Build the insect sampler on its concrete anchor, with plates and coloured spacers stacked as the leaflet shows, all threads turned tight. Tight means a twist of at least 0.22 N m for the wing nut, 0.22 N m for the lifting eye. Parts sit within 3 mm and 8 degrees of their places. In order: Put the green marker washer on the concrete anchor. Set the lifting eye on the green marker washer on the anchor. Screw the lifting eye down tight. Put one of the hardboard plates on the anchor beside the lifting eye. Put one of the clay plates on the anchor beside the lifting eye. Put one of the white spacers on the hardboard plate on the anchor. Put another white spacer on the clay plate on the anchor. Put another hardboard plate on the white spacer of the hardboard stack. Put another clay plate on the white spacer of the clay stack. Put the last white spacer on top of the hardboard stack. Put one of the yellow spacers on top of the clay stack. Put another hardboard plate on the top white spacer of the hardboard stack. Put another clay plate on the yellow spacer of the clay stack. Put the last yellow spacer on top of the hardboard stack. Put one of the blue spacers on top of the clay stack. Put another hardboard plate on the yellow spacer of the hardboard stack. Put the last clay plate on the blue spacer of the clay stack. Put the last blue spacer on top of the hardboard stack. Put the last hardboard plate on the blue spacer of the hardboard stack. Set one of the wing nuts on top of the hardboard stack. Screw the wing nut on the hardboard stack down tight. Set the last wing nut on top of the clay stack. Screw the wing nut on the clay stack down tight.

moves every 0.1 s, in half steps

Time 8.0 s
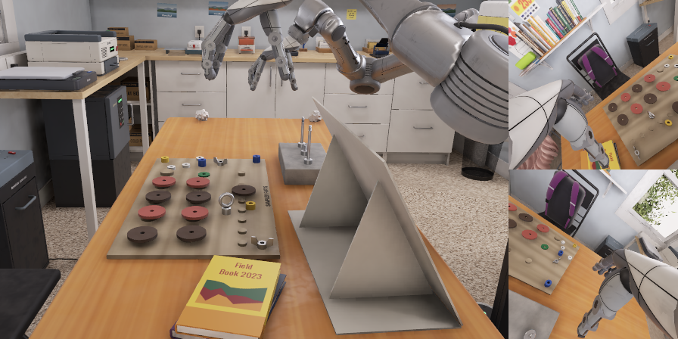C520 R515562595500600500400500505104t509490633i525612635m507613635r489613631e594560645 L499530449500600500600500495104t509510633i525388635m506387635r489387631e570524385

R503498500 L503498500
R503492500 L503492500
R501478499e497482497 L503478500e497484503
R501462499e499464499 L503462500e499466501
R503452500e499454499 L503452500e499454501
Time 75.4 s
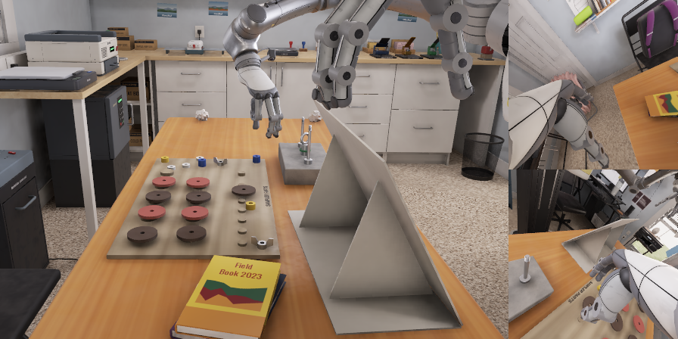C520 R506577527501600500546499411064t512511634i526591636m507591636r489543572e562495584 L531518348500600500596500529104t509510633i525388635m506387635r489387631e619512312

R447572437500478503500
R454572444500480503500e427558426
R462570453501484501500e441552430
R477556469501490501500
R492540488
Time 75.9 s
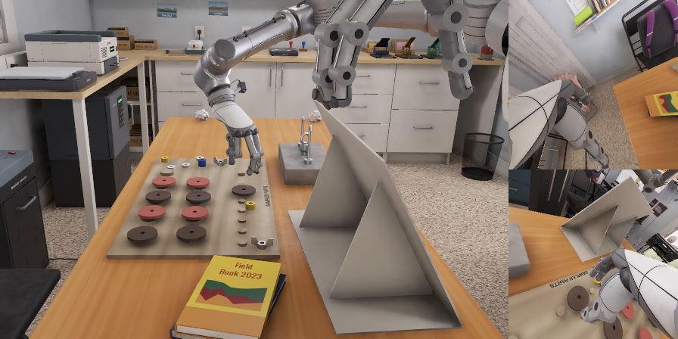C520 R494595513501600500560499420065t512510634i526592636m507591636r489543572e546509567 L531518348500600500596500529104t509510633i525388635m506387635r489387631e619512312

R500522500500498503500
hold
hold
hold
hold
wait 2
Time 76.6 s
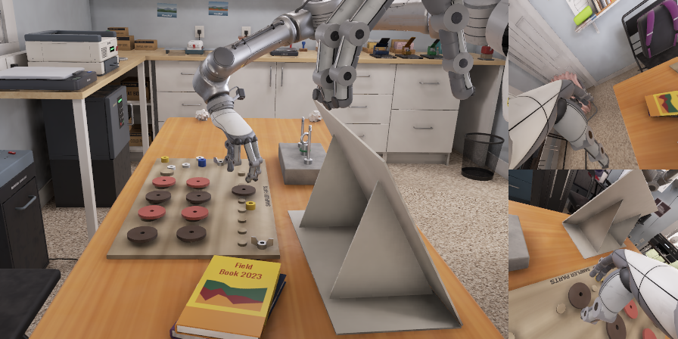C520 R494598513500600500560500420065t512510634i526592636m507591636r489543572e546511567 L531518348500600500596500529104t509510633i525388635m506387635r489387631e619512312

R507516499
R510532499
R510540499
R506534497
R504530499
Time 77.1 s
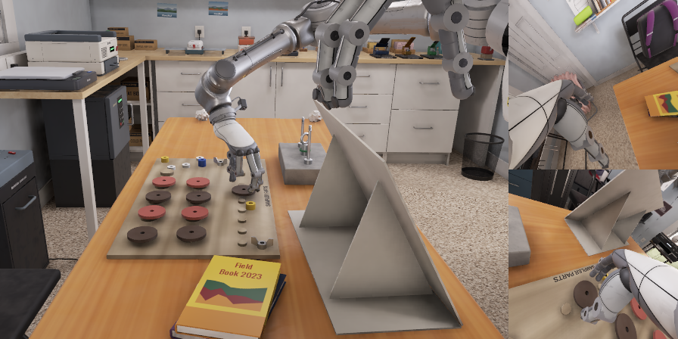C520 R495606513500600500560500420065t512510634i526592636m507591636r489543572e545515566 L531518348500600500596500529104t509510633i525388635m506387635r489387631e619512312

R503524500e495514488
R503514500e492508488
hold
hold
Rt500501500m500498500
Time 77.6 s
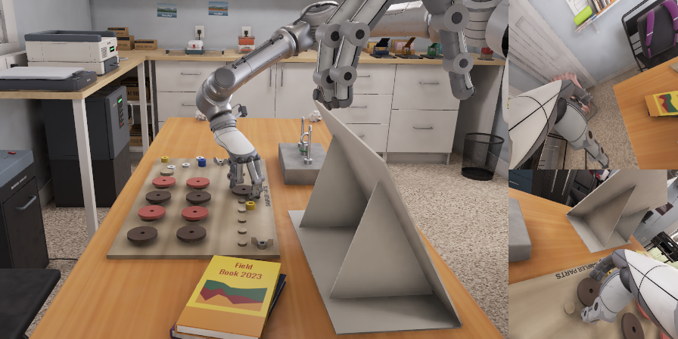C520 R496609513500600500560500420065t512510634i526592636m507591635r489543572e545517565 L531518348500600500596500529104t509510633i525388635m506387635r489387631e619513312

Rt501505500i500496500m500495500
Rt501508500i500493500m500491500
Rt502510500i500490500m500489500
Rt502511500i500489500m500489500
Rt500499500i500499500m500499500
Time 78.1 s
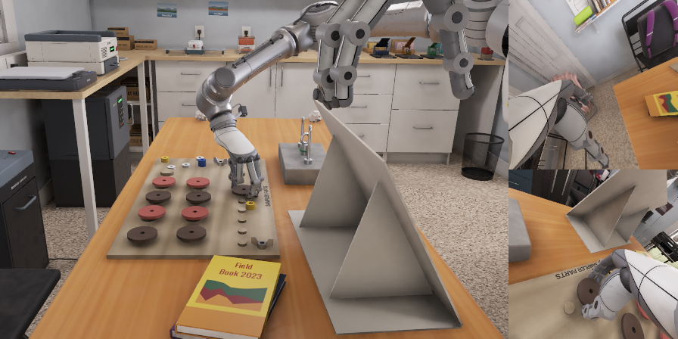C520 R496609513500600500560500420052t513515635i526583636m507584636r489543572e545516565 L531518348500600500596500529104t509510633i525388635m506387635r489387631e619513312

Rt500506499i499499499m500498499r500500499
Rt501513498i499497499m500496498r500500497
Rt501516498i499494499m500494498
Rt501514498m500493498r500500497
Rt501515498i499492499m500491498r500500497
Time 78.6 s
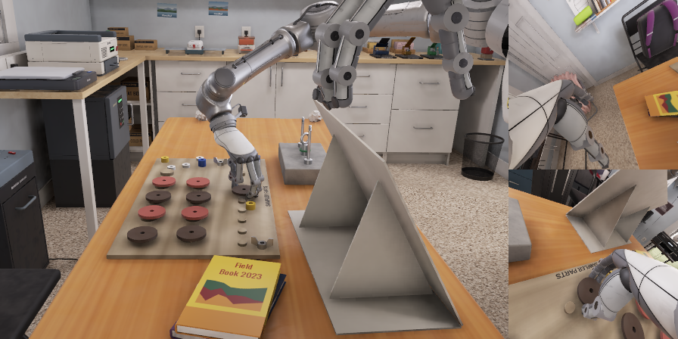C520 R496609513500600500560500420051t513517634i525584636m507584635r489543568e545517565 L531518348500600500596500529104t509510633i525388635m506387635r489387631e619513312

Rt501515498r500500497
Rt501515498r500500497
R501496499t501515498r500501497
R501486499t501515498r500501497
R503474500t501515498r500501497
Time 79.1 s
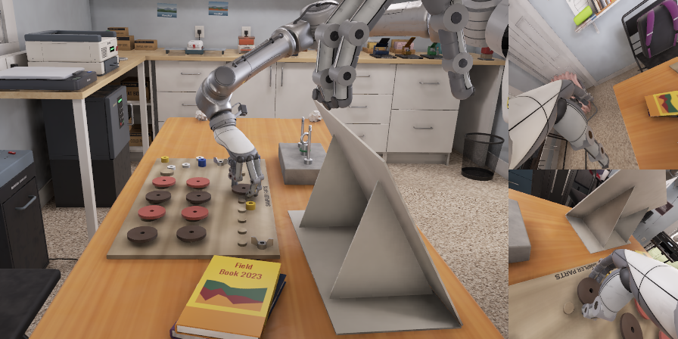C520 R496608513500600500560500420051t513517634i525584635m507584635r489544563e545516565 L531518348500600500596500529104t509510633i525388635m506387635r489387631e619513312

R504456502t501515498
R506440503t501515498r500501498
R518422511t501515498
R533414521t501515498r500502499
R546412529t501515498e537438543
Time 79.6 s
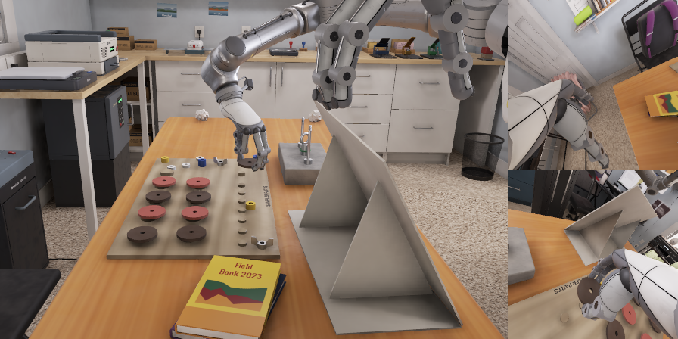C520 R500590516499600500560500420051t513517634i525584635m507584635r489546560e550507572 L531518348500600500596500529104t509510633i525388635m506387635r489387631e619513312

R550412530t501515498
R555416533t501515498
R561424536t501515498
R566432542t501515498
R573444547t501515498i500492499
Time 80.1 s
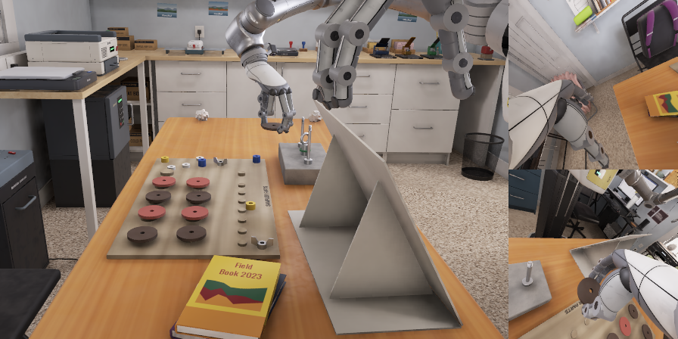C520 R515571526499600500560501420051t513517634i525584635m507584635r489547560e565492586 L531518348500600500596500529104t509510633i525388635m506387635r489387631e619512312

R582460550t501515498
R584474553t501515497
R579486550t501516497
R570496544t501515497
R554500532t501515498
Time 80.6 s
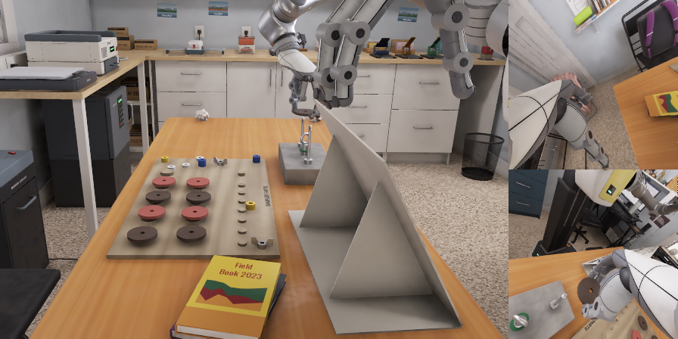C520 R534566538499600500560500420051t513517634i526584635m507584635r489547560e584483596 L531518348500600500596500529104t509510633i525388635m506387635r489387631e619513312

R535500520t501515498
R517500509t501515498
Rt501515498
Rt501515498
Rt501515498
Rt501515498
Rt501515498i498493499
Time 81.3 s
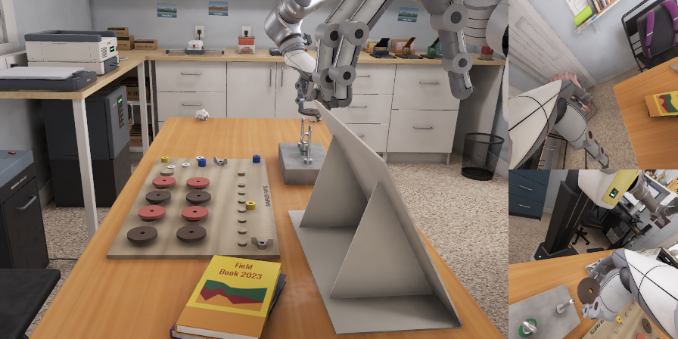C520 R537566540500600500560500420051t513517634i526584635m507584635r489547560e588482597 L531518348500600500596500529104t509510633i525388635m506387635r489387631e619513312

Rt501515498
Rt501515498
Rt501515498
Rt501515498
R503498500t501515498
R502506511t501515498
R503516524t501515498
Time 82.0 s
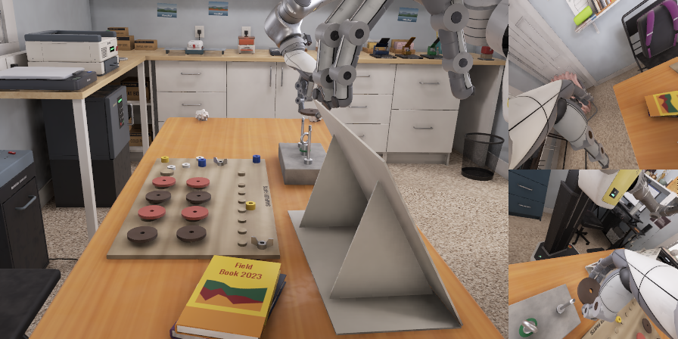C520 R537567541500600500560500420051t513517634i526584635m507584635r489547560e588482597 L531518348500600500596500529104t509510633i525388635m506387635r489387631e619512312

R503522527t501515498
R503524521t501515498
R504524513t501515498
R504522504t501515498
R503516500t501515498
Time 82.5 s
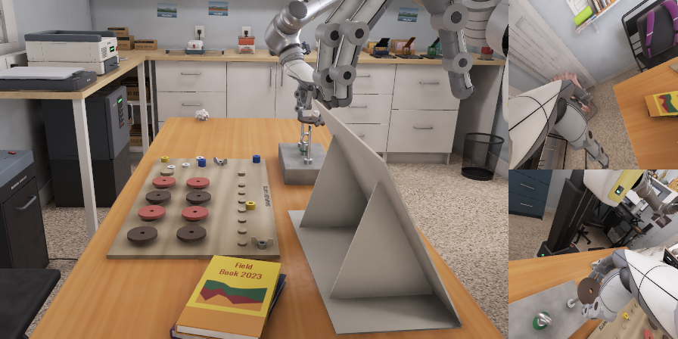C520 R538574546500600500560500420051t513517634i526584635m507584635r489547560e588483598 L531518348500600500596500529104t509510633i525388635m506387635r489387631e619513312

R501512499t501515498
R501510499t501515498
R503508500t501515498
Rt501515498
Rt501515498
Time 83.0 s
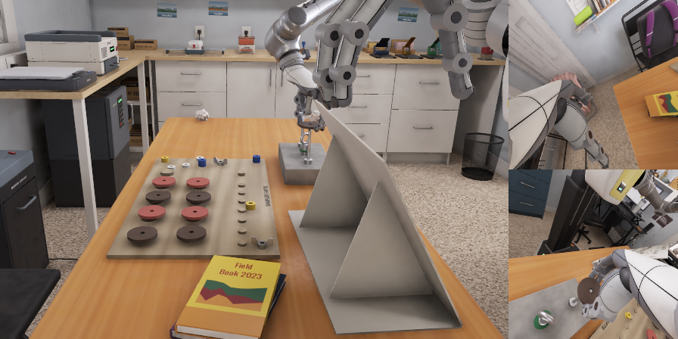C520 R537576546500600500560500420051t513517634i526584635m507584635r489547560e587484597 L531518348500600500596500529104t509510633i525388635m506387635r489387631e619513312

Rt501515498
Rt501515498
R501500499t501515498
R501506499t501515498
R501518499t501515498
R503530500t501515498
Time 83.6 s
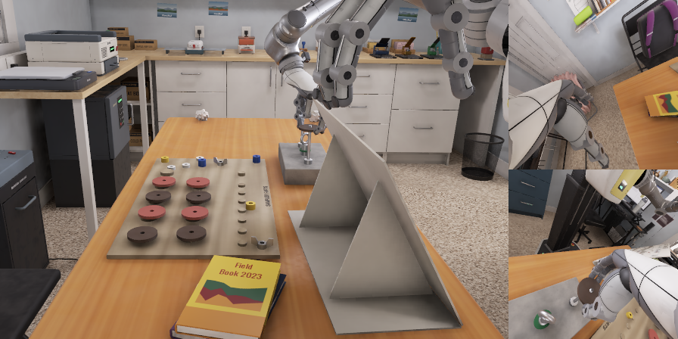C520 R537579546500600500560500420051t513517634i526584635m507584635r489547560e586485597 L531518348500600500596500529104t509510633i525388635m506387635r489387631e619512312

R503542500t501515498e478514493
R503556500t501515498e473518492
R501566499t501515498
R503564500t501515498
R503554500t501515498
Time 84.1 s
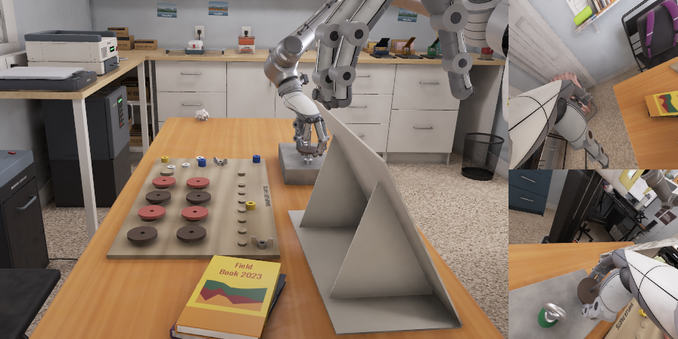C520 R537595546501600500560499420051t513517634i526584635m507584635r489547560e580490595 L531518348500600500596500529104t509510633i525388635m506387635r489387631e619513312

R503536500t501515498
R501518499t500512499i500494500m500494499
Rt500504500i500498500m500498500
R501500499t500499500i500501500m500501500
hold
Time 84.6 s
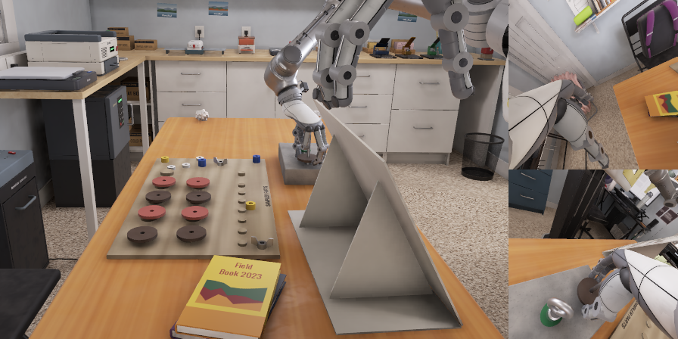C520 R537599546500600500560500420054t513515634i526585636m507585635r489547560e578493595 L531518348500600500596500529104t509510633i525388635m506387635r489387631e619512312

Ri500501500m500501500
Rt500499500i500501500m500501500
Rt500497500i500503500m500503500
Rt499496500i500504500m500504500
Rt500498500r500499502
Rr500498505
R503494500r500499506
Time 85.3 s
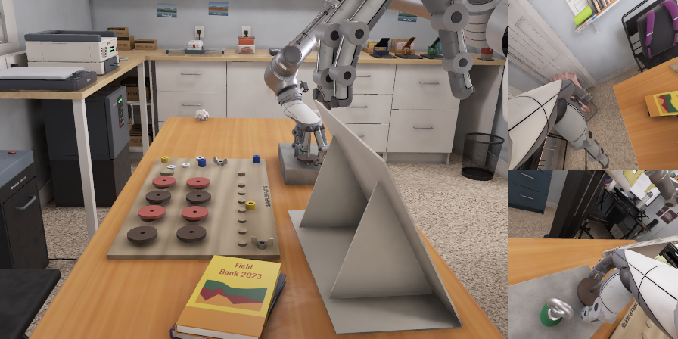C520 R537599546500600500560500420061t512512634i526589636m507589635r489546563e578493595 L531518348500600500596500529104t509510633i525388635m506387635r489387631e619512312

R503482500r500499506
R501464499r500499505
R503438497r500498504
R503416500r500499503
R503402500
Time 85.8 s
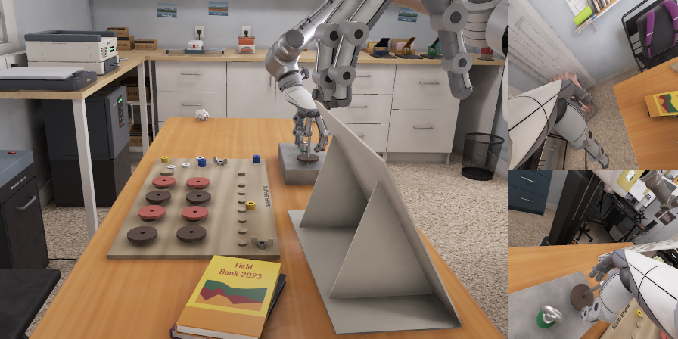C520 R537587546500600500560500420061t512512634i526589636m507590635r489543570e583488596 L531518348500600500596500529104t509510633i525388635m506387635r489387631e619512312

R497400497500502500500t500499500i500502500m500502500
R472412490500508500500t500498500
R443432482499516499500
R417460475500524497500
R405482471500528497500e437518473
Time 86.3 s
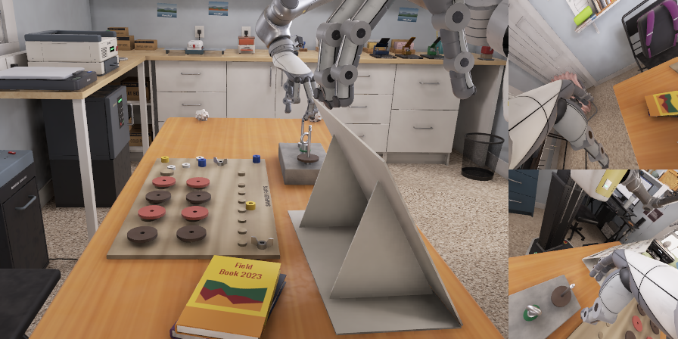C520 R527568543500600500552500414065t512510634i526591636m507591635r489544571e583484596 L531518348500600500596500529104t509510633i525388635m506387635r489387631e619513312

R401496469500528500500e432520468
R399500468500528503500
R402510468500528503500
R404522469501528501500
R406536472501528501500
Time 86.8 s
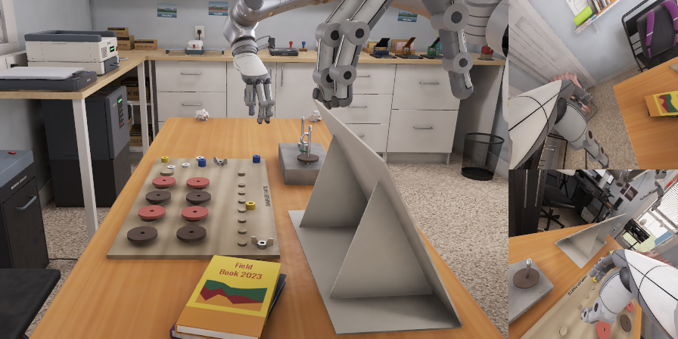C520 R501569535501600500529499404065t512510634i526591636m507591635r489544571e566491587 L531518348500600500596500529104t509510633i525388635m506387635r489387631e619512312

R409544472500526503500
R413552474501524504500e440540449
R417558475501524504500e437540444
R419560474500524503500
R422562474500524503500
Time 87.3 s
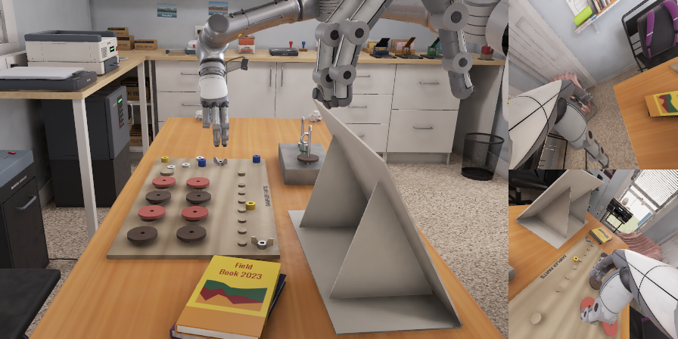C520 R478583528501600499507499400065t512510634i526591636m507591635r489544571e551502574 L531518348500600500596500529104t509510633i525388635m506387635r489387631e619512312

R430564477503520503500
R446560482503516503500
R468548489501510504500
R487534495
R500518500500502503500
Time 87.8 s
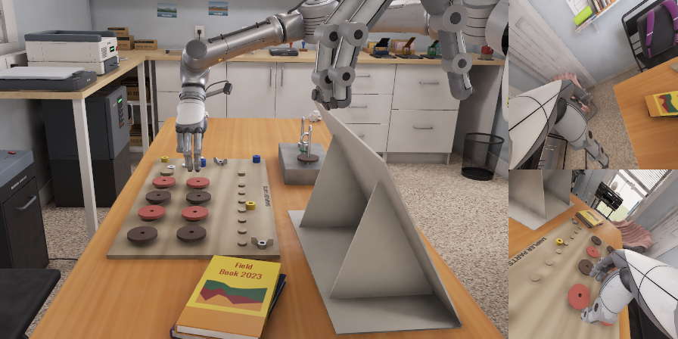C520 R466596524501600500495500400065t512510634i526591636m507591635r489544571e543513562 L531518348500600500596500529104t509510633i525388635m506387635r489387631e619512312

hold
R503500500
hold
hold
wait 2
R506514497
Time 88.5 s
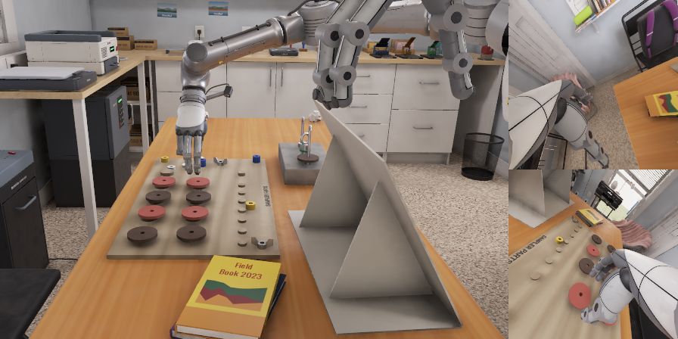C520 R466598524500600500495500400065t512510634i526591636m507591635r489544571e543514562 L531518348500600500596500529104t509510633i525388635m506387635r489387631e619512312

R507530493
R507540493e489524480
R504536496
R504530499
R504522499
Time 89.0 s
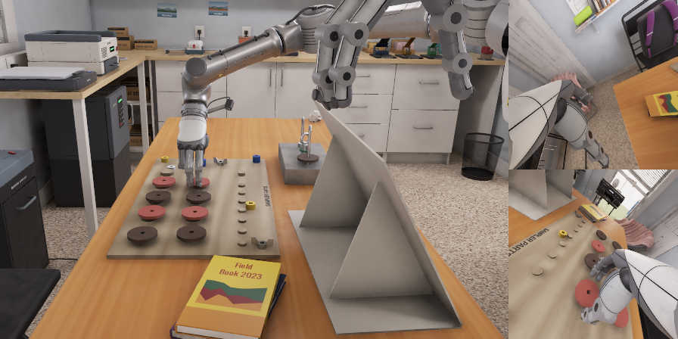C520 R467607523500600500495500400065t512510634i526591636m507591635r489544571e542519560 L531518348500600500596500529104t509510633i525388635m506387635r489387631e619512312

R504512499
hold
R501498499
Rt500503500i500499500m500498500
Rt501506500i500495500m500495500
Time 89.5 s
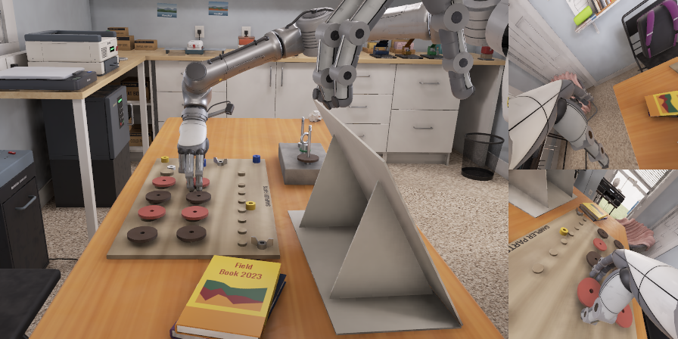C520 R467609523500600500495500400064t512510634i526591636m507591635r489544571e542520559 L531518348500600500596500529104t509510633i525388635m506387635r489387631e619512312

Rt501509500i500492500m500491500
Rt502510500i500490500m500490500
Rt502511501i500489500m500489500
Rt500502500i499499500m500499500
Rt500509499i499498499m499498499r500500498
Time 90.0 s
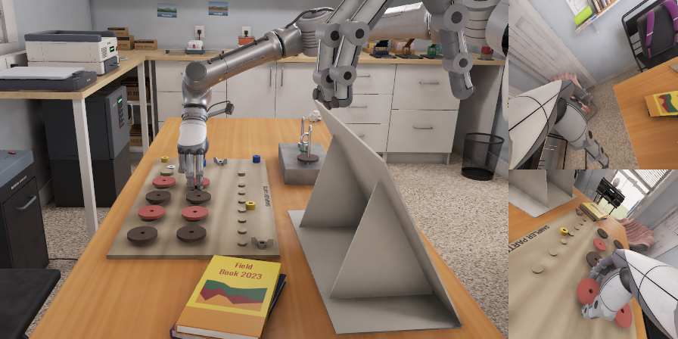C520 R467608523500600500495500400051t513515635i526583636m507583636r489544571e542520559 L531518348500600500596500529104t509510633i525388635m506387635r489387631e619512312

Rt501515498i499496499m499496498r500500497
R503498500t501515498i499494499m500494498r500500497
Rt501516498i499491499m500492498r500500497
Rt501515497r500500497
Rt501515497m500492498r500500497
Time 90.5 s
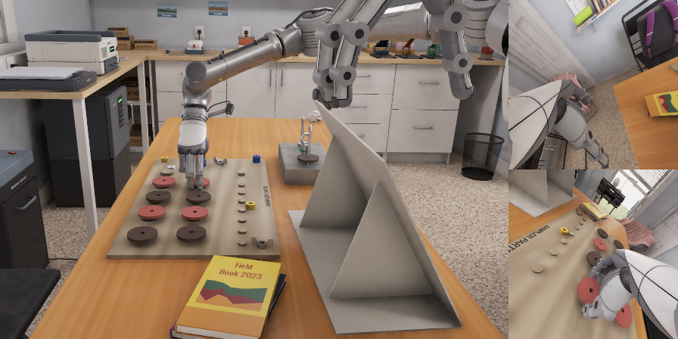C520 R467609523500600500495500400050t513517634i526584636m507584635r489544567e542520559 L531518348500600500596500529104t509510633i525388635m506387635r489387631e619512312

Rt501515497r500501497
R503494500t501515498r500501497
R503484500t501516498r500501497
R503470500t501516498r500501497
R507448502500498500500t501516498
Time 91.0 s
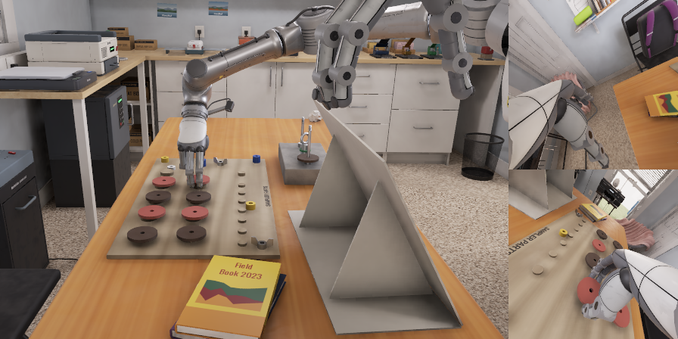C520 R467606523500600500495500400050t513517634i526584636m507583635r489545562e542518561 L531518348500600500596500529104t509510633i525388635m506387635r489387631e619512312

R515432508500494500500t500516498r500501498
R537428526500482500500t500516498r500501499e520452533
R562432544500470500500t500516498e527452544
R576438555500462500500t500516498e533458548
R578442558500460497500t500516498e535468544
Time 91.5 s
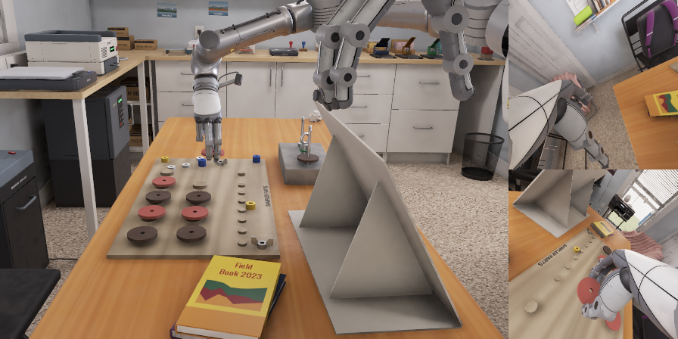C520 R478590531499600500514500401050t513517634i526584636m507583635r489546560e550506572 L531519348500600500596500529104t509510633i525388635m506387635r489387631e619513312

R577442557500460497500t500516498e535464538
R580446557500460497500t500516498
R580448557500460497500t500516498
R577450557500460497500t500516498
R577458557500460497500t500516497
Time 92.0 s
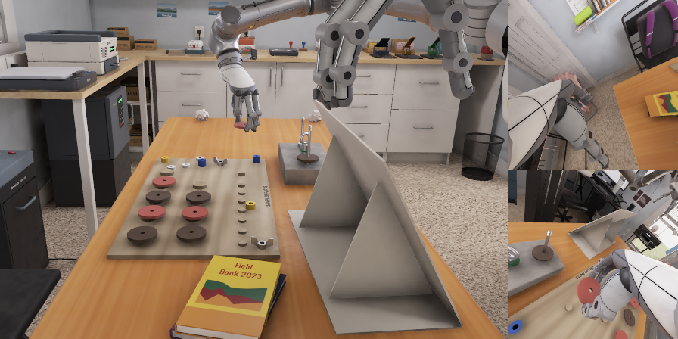C520 R497576546499600500547501412050t513517634i526584636m507583635r489546560e562496584 L531518348500600500596500529104t509510633i525388635m506387635r489387631e619512312

R578466556500462497500t500516497
R580472557500462497500t500516497
R580476557500460497500t500515498
R578482558500460497500t500515498e539478521
R577488557500460497500t500516498e539476519
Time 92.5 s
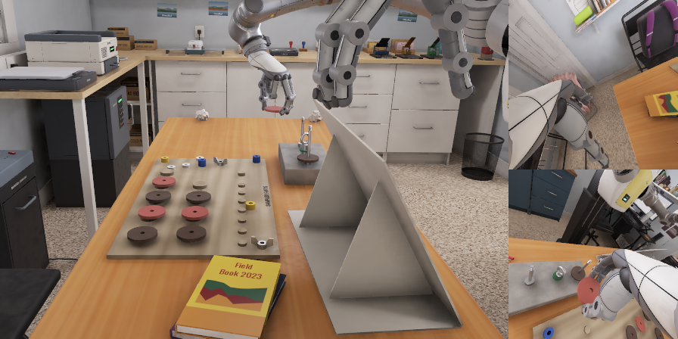C520 R517569561499600500575501433050t513517634i526584636m507583635r489546560e575490592 L531518348500600500596500529104t509510633i525388635m506387635r489387631e619512312

R578494556500460497500t500516498
R578500556500460497500t500516498
R573504552501462499500t499516498
R565506546501468499500t499516498
R550504533501476499500t499516498
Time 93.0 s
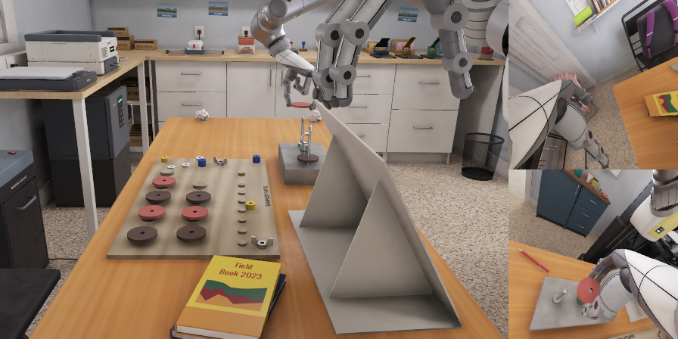C520 R535569575499600499592501462050t513517634i526584636m507583635r489546560e587484597 L531518348500600500596500529104t509510633i525388635m506387635r489387631e619512312

R534502523501484499500t499516497
R518500511501492499500t499516497
Rt499516497
Rt499515498
Rt499515498
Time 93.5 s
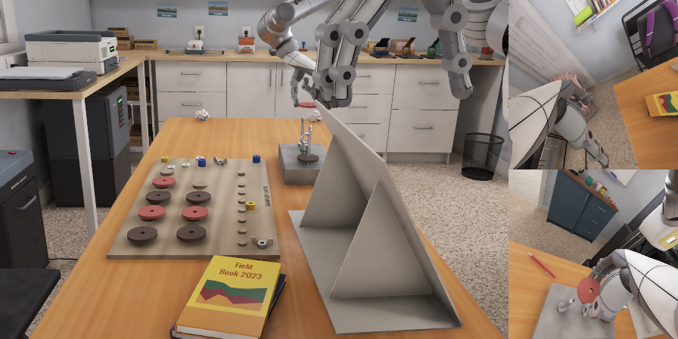C520 R539570578500600500595500469050t513517634i526584636m507583635r489546560e590483598 L531518348500600500596500529104t509510633i525388635m506387635r489387631e619512312

Rt499516498
Rt499516498
Rt499516497
Rt499516497
Rt499516497
Rt499516498
R501500501t499516498
R495506510t499516498
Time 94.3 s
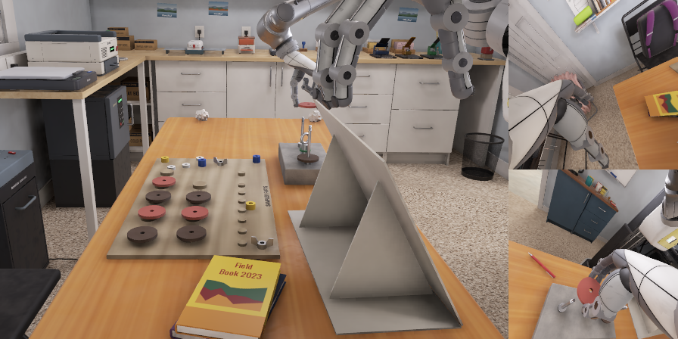C520 R539570579500600500595500469050t513517634i526584636m507583635r489546560e590483598 L531518348500600500596500529104t509510633i525388635m506387635r489387631e619512312

R491514519t499516497
R489522521t498516497
R491524519t498516497
R494522511t498516498
R500520503t498516498
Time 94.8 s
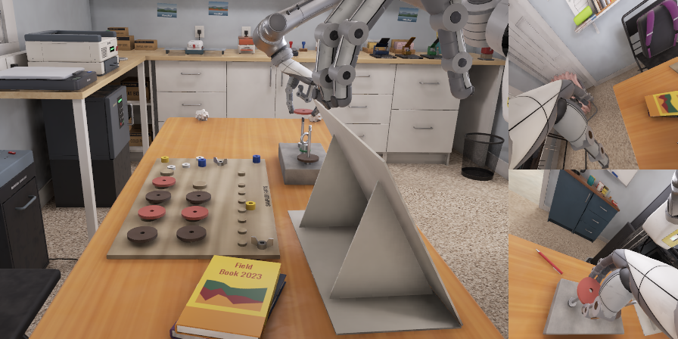C520 R536577583500600500595500469050t513517634i526584636m507583635r489546560e586486598 L531518348500600500596500529104t509510633i525388635m506387635r489387631e619512312

R503516500t498516498m500493499
R503512500t498516497
R501508499t498516497
R503506497t498516497
R503504497t498516497
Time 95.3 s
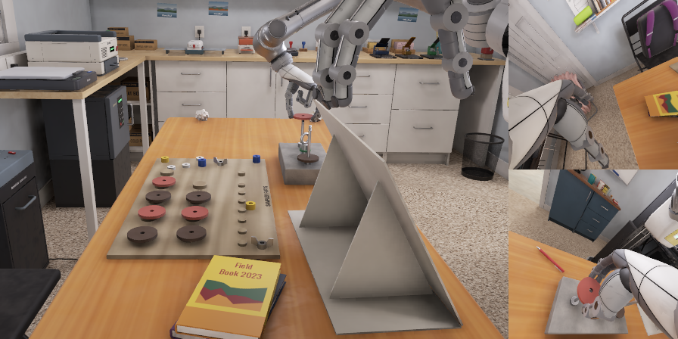C520 R537580583500600500595500469050t513517634i526584636m507583636r489546560e585487597 L531518348500600500596500529104t509510633i525388635m506387635r489387631e619512312

Rt498516497
Rt498516497
Rt498516497
Rt498516497
R503504500t498515498
R503514500t498515498
R501526499t498516498
